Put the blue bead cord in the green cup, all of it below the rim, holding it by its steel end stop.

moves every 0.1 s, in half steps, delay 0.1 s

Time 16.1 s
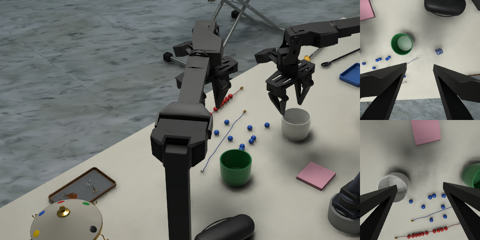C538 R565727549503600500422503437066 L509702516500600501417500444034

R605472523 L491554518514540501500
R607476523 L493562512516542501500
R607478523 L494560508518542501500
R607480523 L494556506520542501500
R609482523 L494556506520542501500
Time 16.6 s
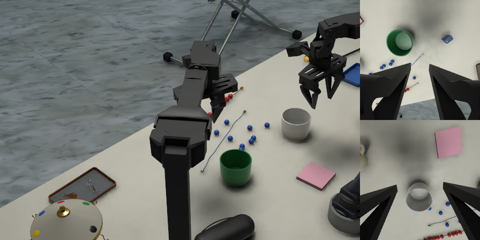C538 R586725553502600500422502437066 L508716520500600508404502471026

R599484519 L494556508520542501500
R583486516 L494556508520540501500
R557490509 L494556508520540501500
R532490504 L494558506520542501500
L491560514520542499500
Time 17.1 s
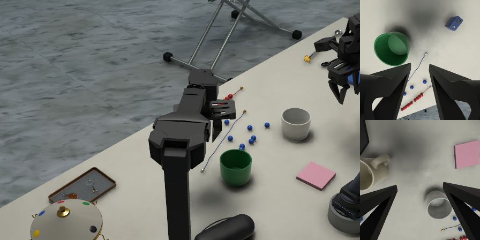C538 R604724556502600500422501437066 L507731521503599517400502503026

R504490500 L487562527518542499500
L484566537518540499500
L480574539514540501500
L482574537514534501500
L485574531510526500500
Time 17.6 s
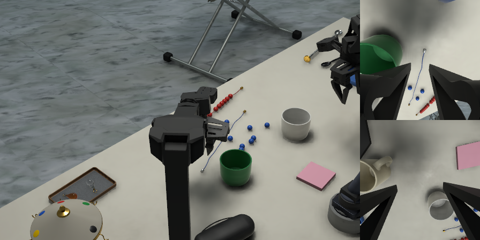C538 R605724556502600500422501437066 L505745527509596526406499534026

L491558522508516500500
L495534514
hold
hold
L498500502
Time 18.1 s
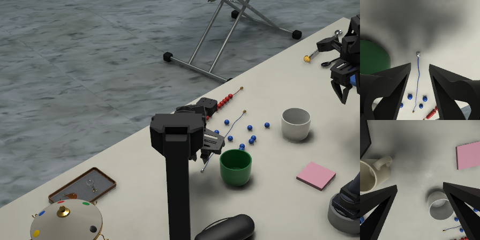C538 R605724556502600500422501437066 L504755530511595528410498544026

L502514502
L504530504
L504538504
L504538504
L506530502
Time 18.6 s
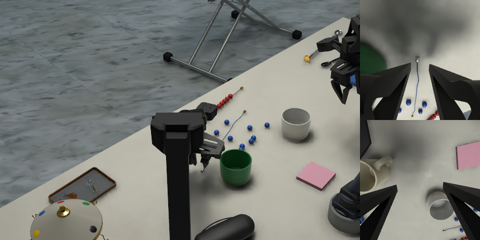C538 R605724556502600500422501437066 L503760530511595528410498543026

L506522502
hold
L504504502
hold
hold
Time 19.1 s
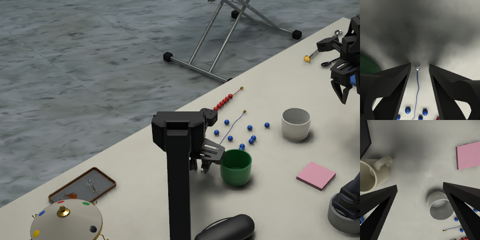C538 R605724556502600500422501437066 L504764530511595528410498543026

L502496502502500498474
hold
hold
hold
hold
hold
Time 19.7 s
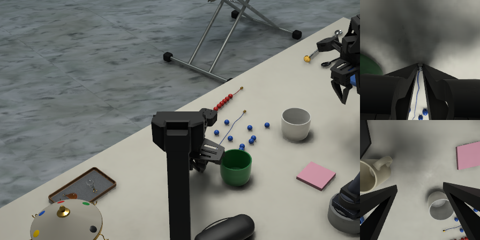C538 R605724556502600500422501437066 L504764530512595528410498543007

L502492502
L502470502502500500500
L504438502504500500500
L504396504510500500500
L507354512520500497500
L505330514526502497500
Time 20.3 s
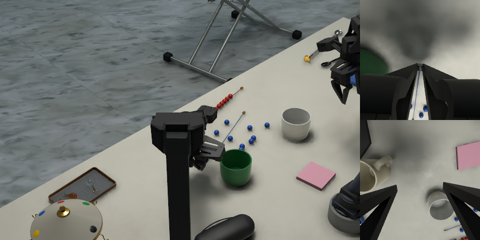C538 R605724556502600500422501437066 L504758528512596527410499543006

L502322510526502497500
L500320506526500497500
L496320504524500497500
L494326502524498497500
L492334502524498497500
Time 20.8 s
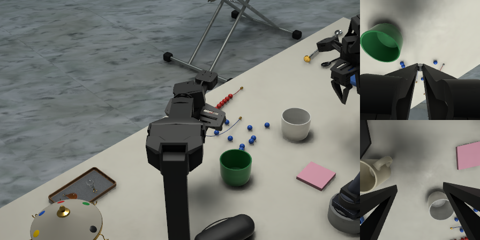C538 R605724556502600500422501437066 L505729529514591538410496544006

L494348502524498497500
L496362506526500497500
L501378512526500495500
L507390524526500495500
L518404541524500495500
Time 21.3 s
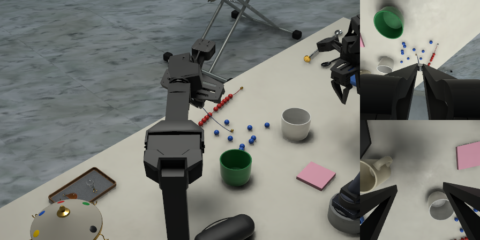C538 R605724556502600500422501437066 L504706530516586548410493543006

L529416559524500497500
L544438576522500497500
L550456590522500497500
L553462596522500497500
L551466596520500497500
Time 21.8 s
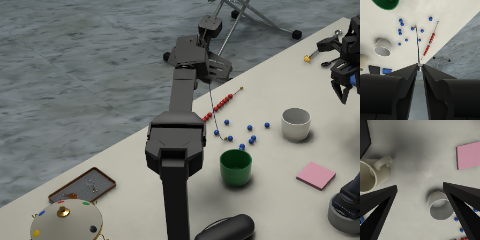C538 R605724556502600500422501437066 L511696542518579558409490541006

L546468586
L540468576
L531468559
L522466541
L515462523
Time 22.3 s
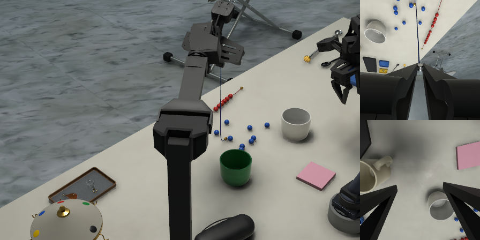C538 R605724556502600500422501437066 L518694557518576562409489540006

L509458512
L506452506
L504446502
L504438498
L504430492
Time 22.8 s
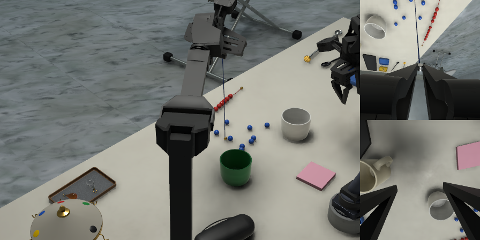C538 R605724556502600500422501437066 L520688559518576562409489540006

L505422486
L507416478
L510416467
L512420459
L514422451
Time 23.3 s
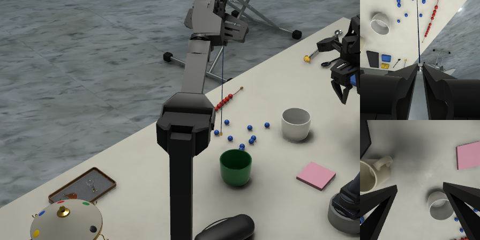C538 R605724556502600500422501437066 L520678556518577562409489540006

L513420443
L511420437
L509428433
L509448433
L509464432
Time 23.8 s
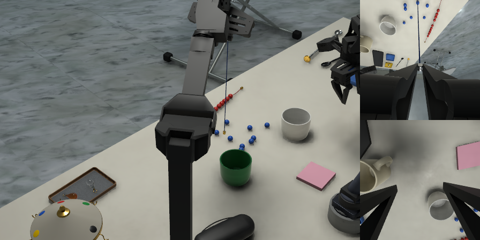C538 R605724556502600500422501437066 L523670547518576562409489540006

L511470433
L511470433
L511470435
L509472437
L507474440
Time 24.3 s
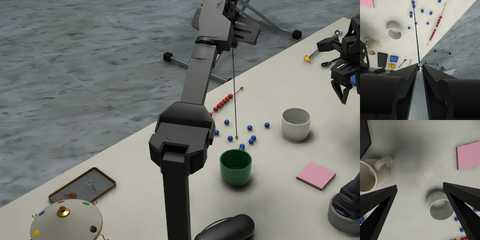C538 R605724556502600500422501437066 L525669536518577562409489540006

L505476444
L505476448
L504476454
L504478462
L502478468
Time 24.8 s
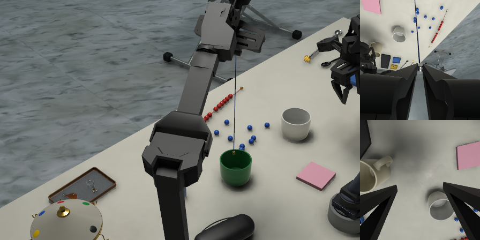C538 R605724556502600500422501437066 L526668527518576562409488540006

L501478476
L501478480
hold
hold
hold
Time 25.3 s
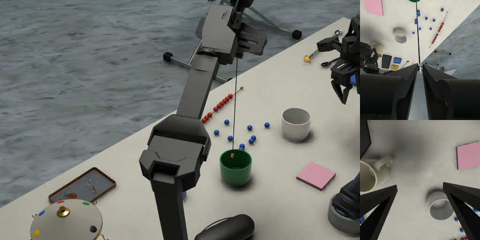C538 R605724556502600500422501437066 L527668525518576562409488540006

hold
hold
hold
hold
hold
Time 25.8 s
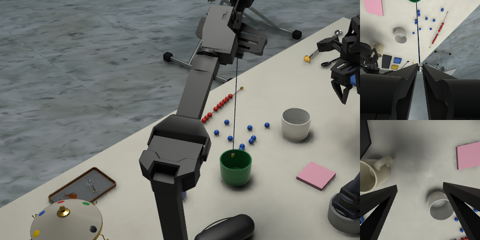C538 R605724556502600500422501437066 L527668525518576562409488540006

hold
hold
hold
hold
hold
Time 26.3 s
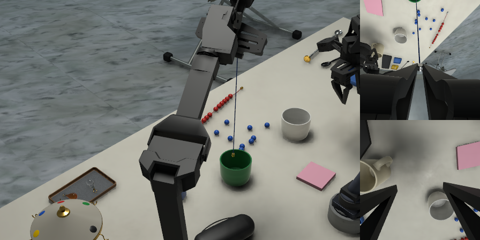C538 R605724556502600500422501437066 L527668525518576562409488540006

hold
hold
hold
hold
hold
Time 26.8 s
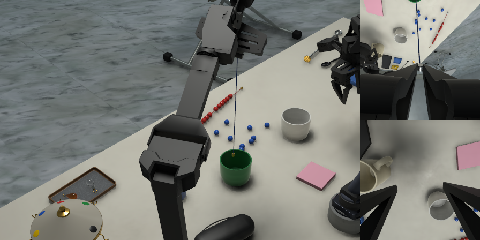C538 R605724556502600500422501437066 L527668525518576562409488540006

hold
hold
L500500490504500498500
L500524490500500500500
L500558492492500502500
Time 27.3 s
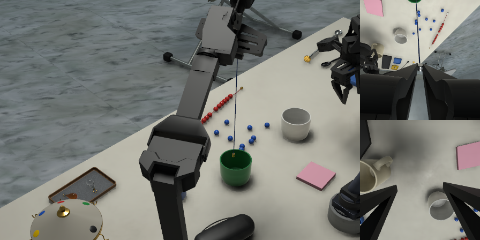C538 R605724556502600500422501437066 L526670524518577562409489540006

L500582492484500503500
L500598492478498505500
L500608496476498505500
L500618502472498507500
L502620504472498507500
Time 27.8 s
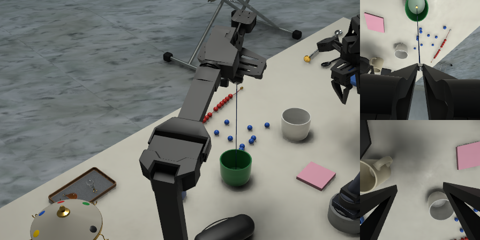C538 R605724556502600500422501437066 L526689524514585551409491541006

L502622502472498507500
L500622502472496505500
L502622502472496505500
L500620502472496507500
L498620502472498507500
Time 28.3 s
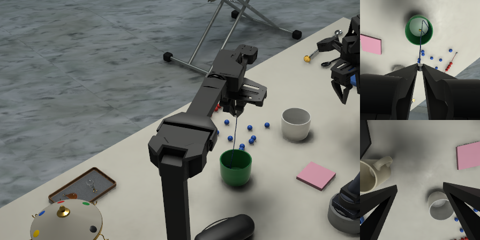C538 R605724556502600500422501437066 L527714524508594532409494541006

L498620500472498507500
L500622498472498507500
L500624498472496507500
L502616498472496505500
L502604500474496505500
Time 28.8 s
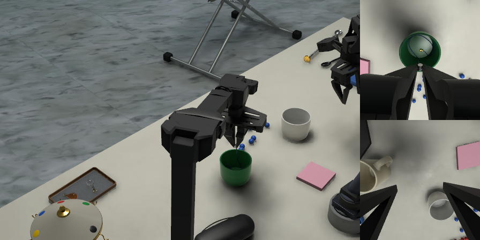C538 R605724556502600500422501437066 L526739524502599512409497541006

L502582502482498503500
L500558506
L501530512
hold
hold
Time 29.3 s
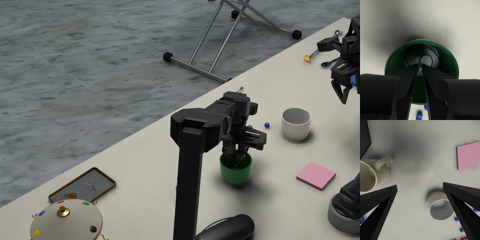C538 R605724556502600500422501437066 L527754523499600501408499540006

hold
L500496502502500500513
hold
hold
hold
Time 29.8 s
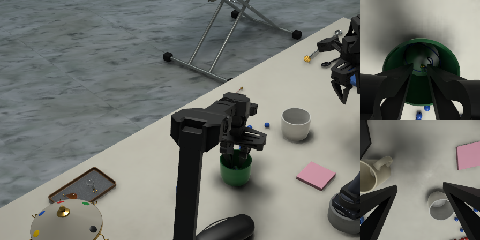C538 R605724556502600500422501437066 L527755523499600502408499540019

L500492502
L500472504
L502446506
L505406518
L510374540
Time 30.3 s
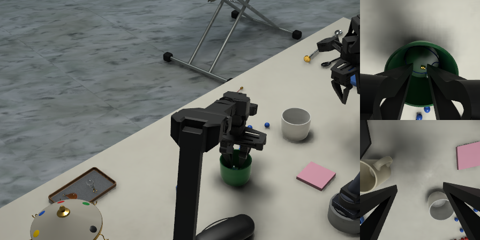C538 R605724556502600500422501437066 L526754523499600499408499540019

L516380575
L519416603
L517484599506498498500
L514538581
L516564575
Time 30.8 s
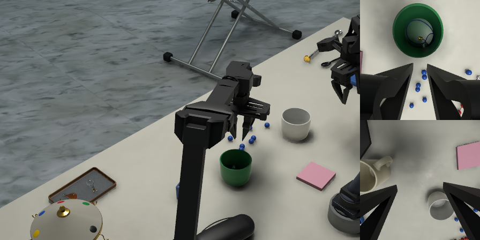C538 R605724556502600500422501437066 L530741536499600501408499540019

L518572577
L515566569
L511554554
L506528536
L503506524
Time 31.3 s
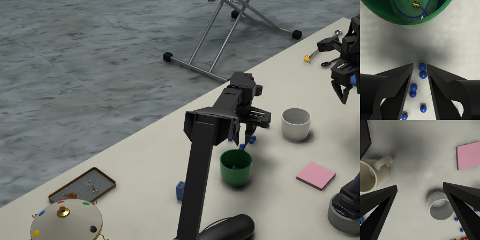C538 R605724556502600500422501437066 L532757547499600500408499540019

hold
hold
L501498520506500498510
L501508526
L501516524
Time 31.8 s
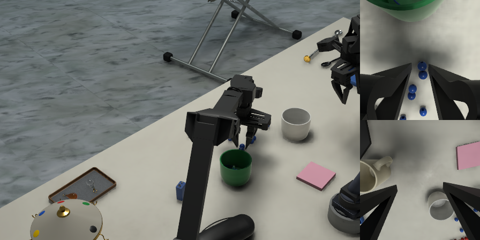C538 R605724556502600500422501437066 L533760549499600500408499540028

L501512520
L501502516
hold
hold
hold
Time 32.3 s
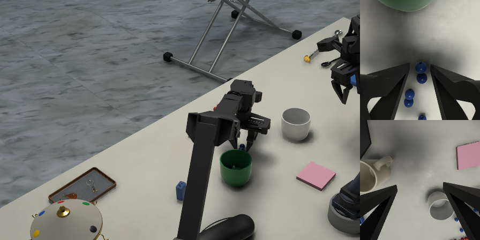C538 R605724556502600500422501437066 L533764550499600500408499540029

L501486512504500498470
hold
hold
hold
hold
hold
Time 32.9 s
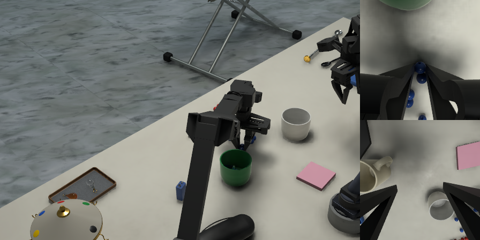C538 R605724556502600500422501437066 L533764550499600500408499540014

L500478510
L498456508
L498428504
L493394486
L492362468
L490356458
L490378450
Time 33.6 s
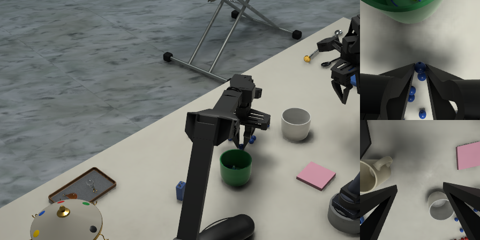C538 R605724556502600500422501437066 L532757547498600498408499540014

L490402448
L491420444506500500500
L489446428
L488480414
L488524418
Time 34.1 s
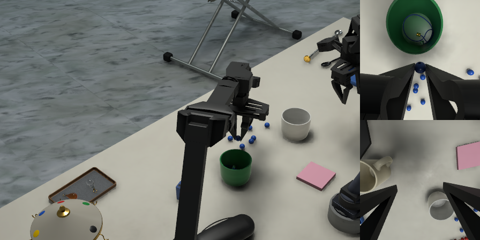C538 R605724556502600500422501437066 L529743536498600498408499539014

L491554436
L494562462
L497548482
L500522494
L502504500
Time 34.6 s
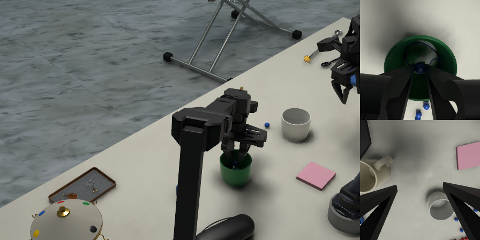C538 R605724556502600500422501437066 L527754524498600499408499540014

hold
hold
L502486506
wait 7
L502486506504500498510
L502486506504500498507
hold
hold
hold
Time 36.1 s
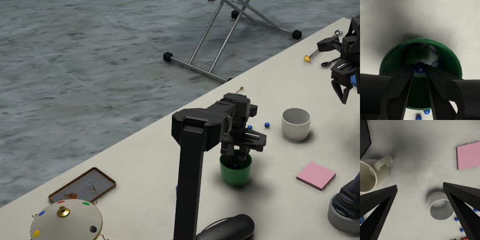C538 R605724556502600500422501437066 L527756523499600500408499540016

hold
hold
L500470506504500500500
L500448506
L503412514
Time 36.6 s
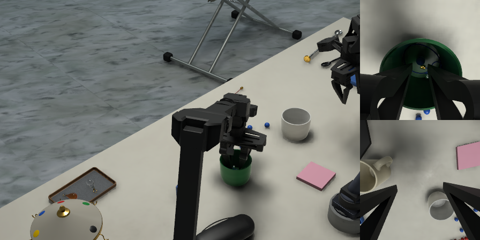C538 R605724556502600500422501437066 L527756523499600500408499540021

L506374532
L511372564
L519402597
L522460615
L521522611
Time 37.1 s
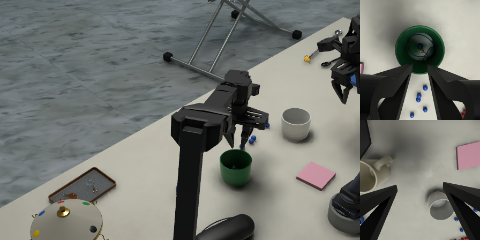C538 R605724556502600500422501437066 L528740530498600500408499540021

L519554603
L519566597
L514562583504498500500
L511554564
L506534542
